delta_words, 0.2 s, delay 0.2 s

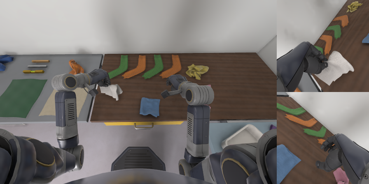R 171 508 346, -3 98 20, -10 -20 97, 40, tips 15 19 125, 21 74 125, 4 74 125, -13 75 122, -28 77 109. L -176 515 384, 14 97 20, -53 24 -81, 0, tips 17 -40 124, 22 -53 126, 3 -47 125, -13 -47 121, -28 -49 110. Base. Head 0 57. Camera 1470, 0 84 54, 100 0 0

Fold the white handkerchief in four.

R right 0 open 1t500500500i500500500m500500501r500500500l500499500 L left 5 down 1 away 20 ccw 11 open 1t504462478i496525488m502511494r500499500l500500500 B500500500
